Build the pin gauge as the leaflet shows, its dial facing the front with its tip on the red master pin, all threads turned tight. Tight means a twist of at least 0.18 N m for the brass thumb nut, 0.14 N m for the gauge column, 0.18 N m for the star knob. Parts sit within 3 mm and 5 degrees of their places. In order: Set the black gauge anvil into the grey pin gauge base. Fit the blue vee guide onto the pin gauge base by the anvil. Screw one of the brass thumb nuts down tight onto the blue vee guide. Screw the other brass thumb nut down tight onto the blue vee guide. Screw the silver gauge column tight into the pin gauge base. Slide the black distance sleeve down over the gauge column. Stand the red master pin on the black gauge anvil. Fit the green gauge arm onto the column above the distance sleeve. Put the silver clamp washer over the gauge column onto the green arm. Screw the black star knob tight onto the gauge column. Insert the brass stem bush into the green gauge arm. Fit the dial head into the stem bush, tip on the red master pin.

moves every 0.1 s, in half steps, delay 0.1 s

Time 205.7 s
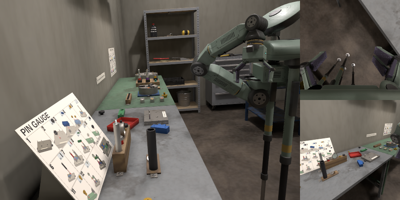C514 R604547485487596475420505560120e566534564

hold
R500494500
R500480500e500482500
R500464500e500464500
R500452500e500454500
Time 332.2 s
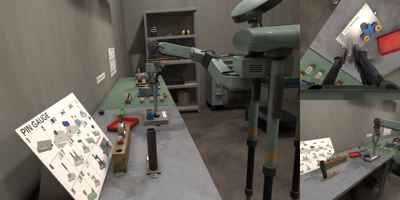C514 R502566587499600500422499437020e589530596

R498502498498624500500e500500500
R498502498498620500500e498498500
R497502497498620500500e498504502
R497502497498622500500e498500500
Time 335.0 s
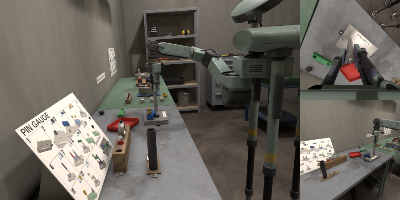C514 R502567587500600500571500430024e588530596

R502500500500380500500e497516505
R502500500500378500500
R500500500502378500500e502496498
R500500500500380502500
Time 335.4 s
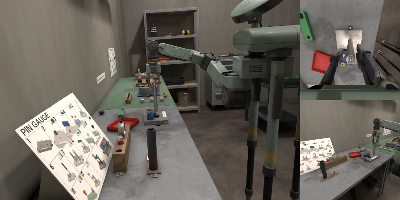C514 R502567587500600499599500513036e587535597

R500498498500378500500e502496498
R500500500500376500500e500500500
R500498500502376500500e502492498
R500500500500378502500e504500501
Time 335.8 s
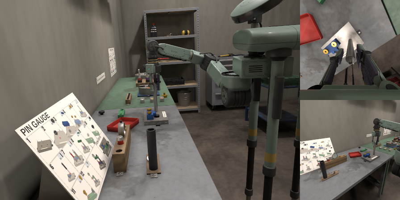C514 R502566587500600499552500585036e587535597

R500500500500376502500e502496498
R500500500500378500500e500502500
R500498500502376500500e498504502
R500500500502378500500e498504502
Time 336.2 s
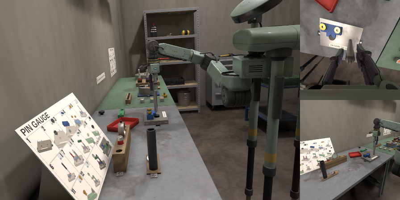C514 R502566587500600499466501594036e587534597

R500500500500378500500e502498498
R500500500500378500500e502496498
R500500500500376500500e502500500
R500500500502378500500e502498500
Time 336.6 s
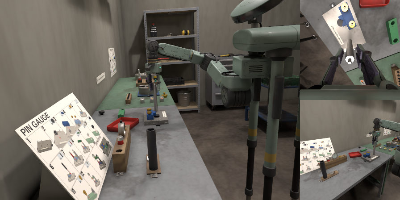C514 R502566587500600499405500532036e587534597

R500500500502378502500e500506502
R500500500500380500475e500502500
R500500500500378500500e498502500
R500498500500392500500e503488497
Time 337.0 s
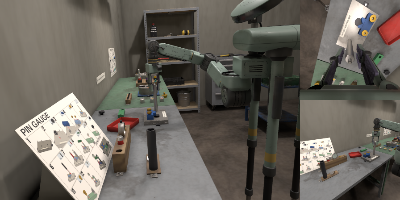C514 R502566587500600499416499446036e587535597

R500500500500478500500
R500500500500568500500
R500500498500614500500
R498500498500620500500e509476490
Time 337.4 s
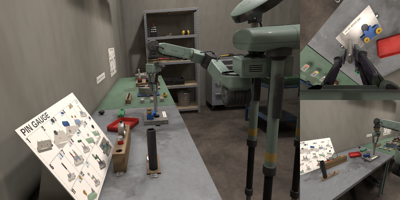C514 R502566587500600499428499431020e588531596

R498500498500624500500e501494496
R498500498498622500500e498504502
R498500498498620500500e498502502
R498500498498622500500e498500500
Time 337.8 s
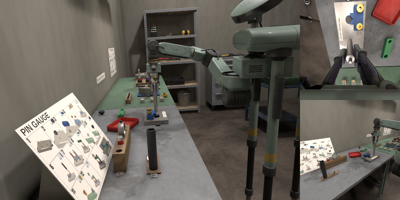C514 R502566587500600500401500513020e589529595

R498500500498622500500e495508503
R498500500498620500500e498500500
R498500500498624500500e498502502
R498500500498622500500e498498500
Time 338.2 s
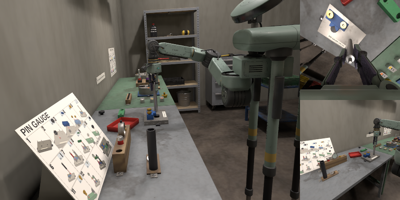C514 R502566587500600500448500585020e589529595

R498500500498624500500e497508503
R498500500498622500500e500500500
R498500500498622500500e498504502
R498500500500622500500e500496498
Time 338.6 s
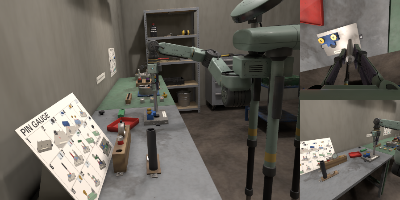C514 R502566587500600500534500594020e589529595

R498500500498620500500e500502500
R500500500498622500500e500502500
R500500500500622500500e500506502
R500500500500624500500e500500500
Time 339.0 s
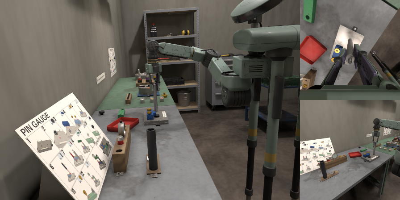C514 R502566587500600499595500532020e589529595

R500500500498624500500e500498500
R500500500498620500500e502494498
R500500500498622500500e500496498
R500500498500616500500e498502502
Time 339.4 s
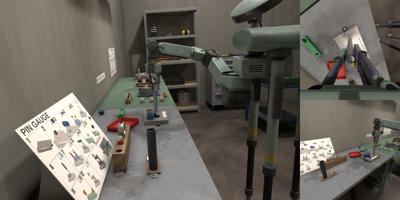C514 R502567587499600499584500446020e589529595

R500500498500572500500
R500500500498526500500
hold
hold
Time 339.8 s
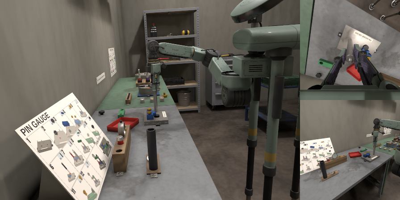C514 R502567587499600500544500410020e589529595

R500500498500450500516e490522508
R500500498500400500500
R498500500500378500500
R500500500500380500500e493512505
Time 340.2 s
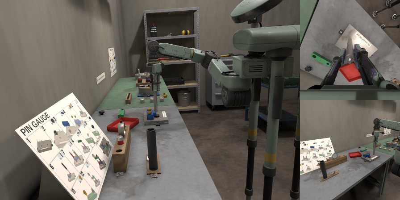C514 R502567587499600500572500431027e588533597

R500500500500376500500
R500498500502378500500e500496498
R500500500502378500500e500500500
R500500500502376500500e505490497
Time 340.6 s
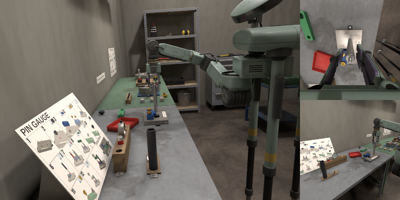C514 R502566587500600499599501512036e587535597

R500500500500376500500
R500500500500378500500e500500500
R500502500500380500500e500500500
R500500500500376500500e502496498
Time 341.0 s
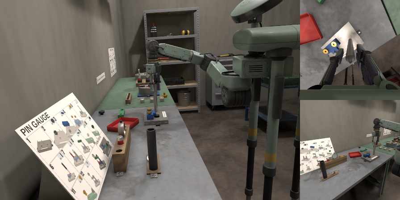C514 R502567587500600499552501585036e587535598

R500500500500376500500e500500500
R500500500500376502500e502496498
R500500500500376502500e502500500
R500500500502378500500e498506502
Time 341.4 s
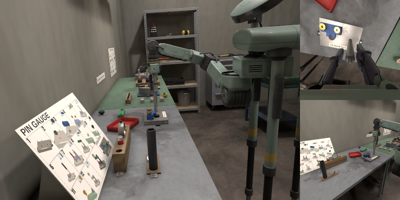C514 R502567587500600499466501594036e587534597

R500500500502376500500e500500500
R500500500500380500500e500500500
R500498500500376500500e502496498
R500500500500376500500e500500500
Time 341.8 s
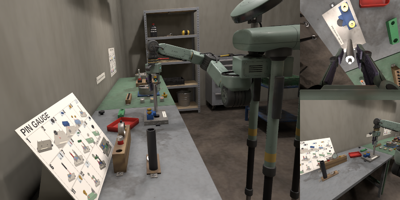C514 R502566587500600500406500533036e587535597

R500500500502378500500e502496498
R500500500500376502475
R500500500500378500500e502500500
R500502502500394500500
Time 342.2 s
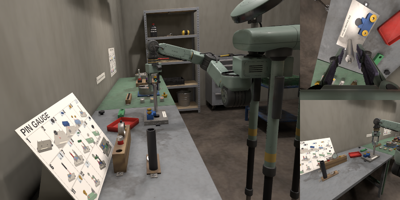C514 R502566587500600499416499446036e587535598

R500500500502476500500e505486495
R500500500500566500500
R498500498500614500500
R498500500500622500500e508476492
